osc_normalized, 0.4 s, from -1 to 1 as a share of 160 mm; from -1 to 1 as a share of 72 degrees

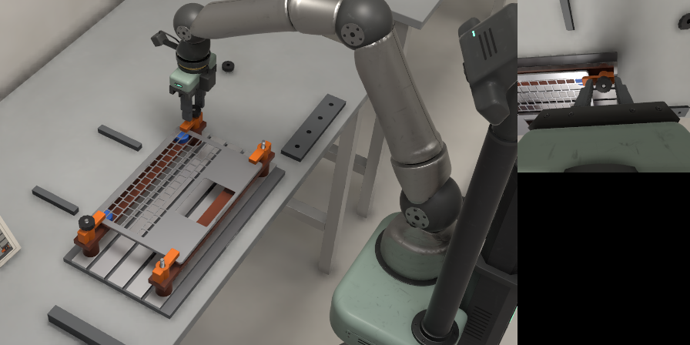R 577 12 104, 0 0 -100, 4 -100 0, 39. Base. Camera -190 1128 1349, 32 -60 -73, -85 -52 5

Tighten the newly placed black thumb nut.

[0.000, 0.000, 0.000, 0.001, -0.001, 0.707, 0.28, 0.000, 0.000, 0.000]
